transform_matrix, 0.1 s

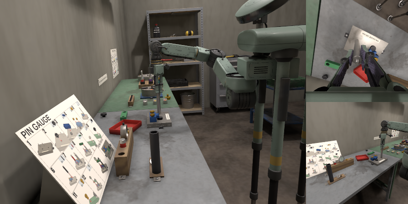R 648 -234 178, 1 0 -100, -57 82 0, 20. Base. Camera 448 1100 446, 17 -95 -25, -99 -16 -7
matrix: -0.822 -0.569 0.006 0.648 -0.569 0.822 0.003 -0.234 -0.007 -0.001 -1.000 0.178; gripper: 0.020
base: 0.000 0.000 0.000

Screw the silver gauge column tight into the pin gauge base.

matrix: -0.825 -0.565 0.007 0.648 -0.565 0.825 0.002 -0.232 -0.007 -0.002 -1.000 0.178; gripper: 0.012
